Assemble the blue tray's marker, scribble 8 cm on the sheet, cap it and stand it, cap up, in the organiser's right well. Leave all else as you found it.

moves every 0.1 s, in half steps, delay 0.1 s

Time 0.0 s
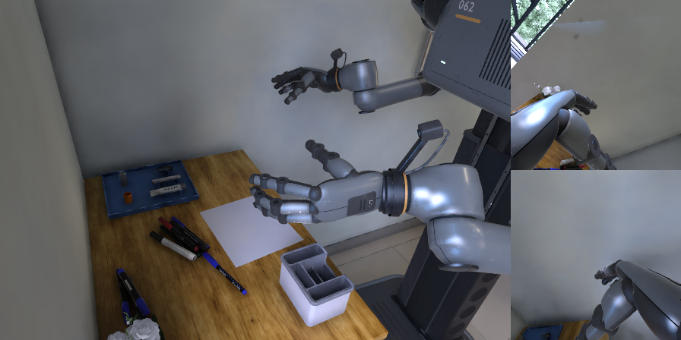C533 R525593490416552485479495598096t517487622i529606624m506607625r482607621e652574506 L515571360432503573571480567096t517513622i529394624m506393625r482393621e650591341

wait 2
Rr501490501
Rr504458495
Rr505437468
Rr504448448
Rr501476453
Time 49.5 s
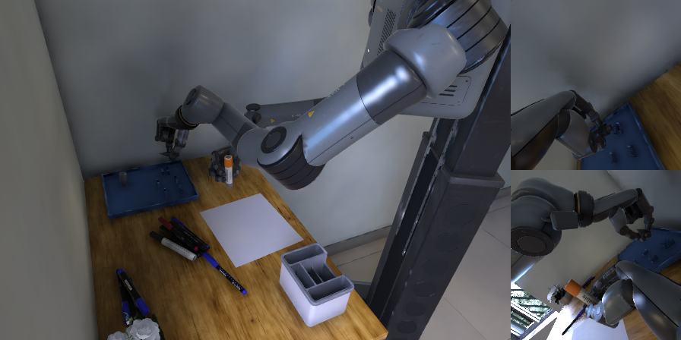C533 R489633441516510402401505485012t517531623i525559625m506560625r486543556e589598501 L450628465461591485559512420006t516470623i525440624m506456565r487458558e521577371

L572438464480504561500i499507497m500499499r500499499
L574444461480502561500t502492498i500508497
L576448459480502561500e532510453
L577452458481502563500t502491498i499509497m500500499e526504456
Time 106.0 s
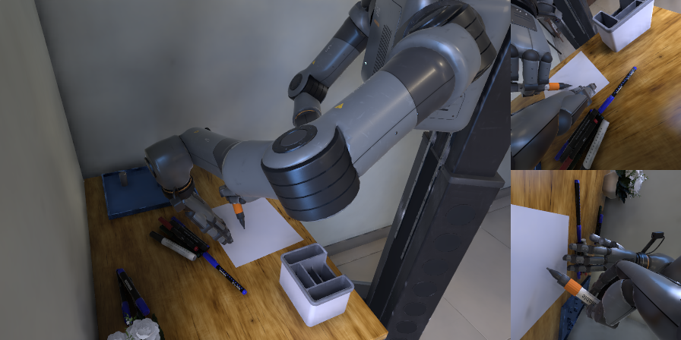C533 R493629420444550566425502434012t517531623i525560625m506560624r486543556e543592493 L470646391466592481419461456028t558397574i533357596m506347601r478356597e518555333

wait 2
L500500500
L500502500
L500504500
L500506500
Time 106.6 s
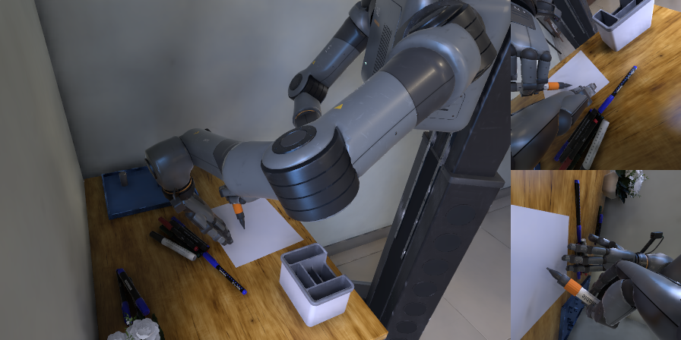C533 R493629420444550566425502434012t517531623i525560625m506560624r486543556e543592493 L470647391466592481419461456028t558397574i533357596m506347601r478356597e518556333

L500506500
L500504500
L500504500m500500501
L500504500
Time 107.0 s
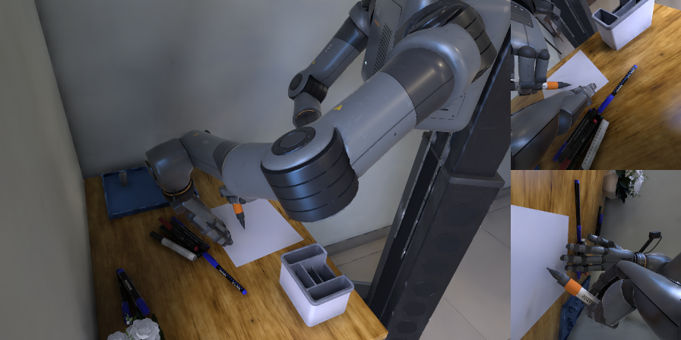C533 R493629420444550566425502434012t517531623i525560625m506560624r486543556e543592493 L470648391466592481419461456028t558397574i533357596m506346600r478356597e518556334

L501504499
Lm500502502
hold
Lm500502503
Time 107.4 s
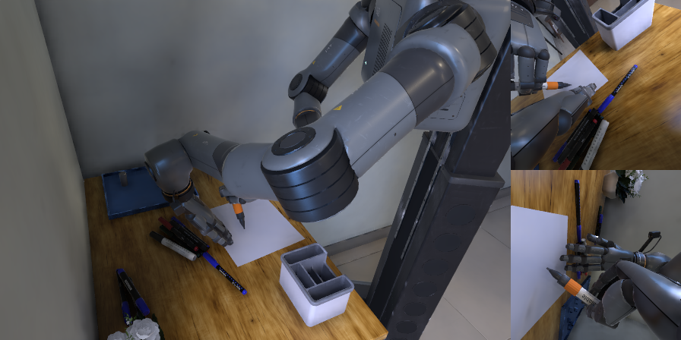C533 R493629420444550566425502434012t517531623i525560625m506560624r486543556e543592493 L470648391467592482419462456029t558397574i533357596m506346600r478356597e518556334

hold
Lm500503503
R500504500 L500504500m500501501
R500506500 Lm500502502
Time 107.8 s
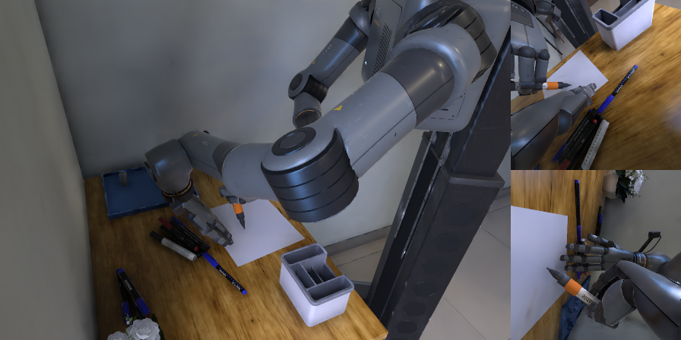C533 R493629420444550566425502434012t517531623i525560625m506560624r486543556e543592493 L470648391467593482419462456029t558397574i533357596m506346600r478356597e518556334

R500506500 L499504499m500503503
R500506500 Lm500504504
R500506500
R500506500 Lm500505505
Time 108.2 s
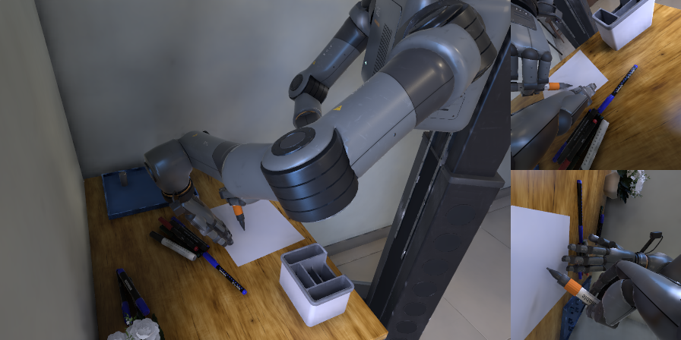C533 R493630420444550566425502434012t517531623i525560625m506560624r486543556e543592493 L470648391467593482419462456029t558397574i533357596m506346600r478356597e518556334

L499504499
L499506499m500505505
R499500499 Lm500505506
Lm500503504
Lm500504505
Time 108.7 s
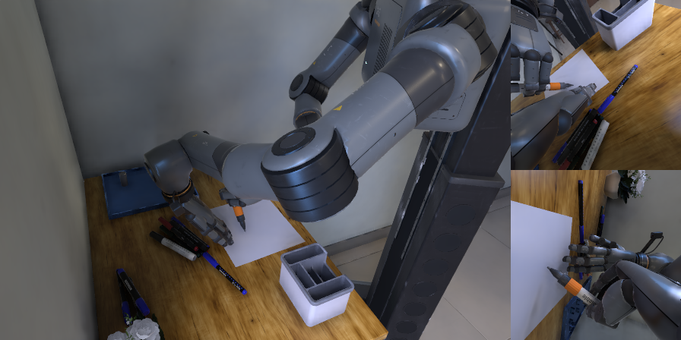C533 R493631420444550566425502434012t517531623i525560625m506560624r486543556e543592493 L470648391467593482418463456029t558397574i533357596m506346600r478356597e518556334

Lm500505506
hold
Lm500506507
R501500501
R501502504
R504502510
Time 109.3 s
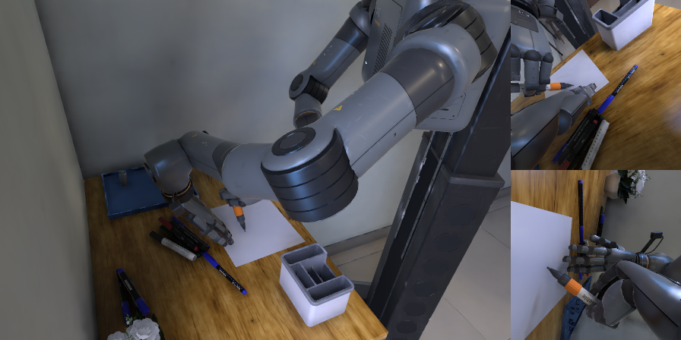C533 R493631420444550566425502434012t517531623i525560625m506560624r486543556e544592493 L470648391467593482418463456028t558397574i533357596m506347601r478356597e518556334

R509500511 Lm500506507
R513500513
R516502510
R516502507
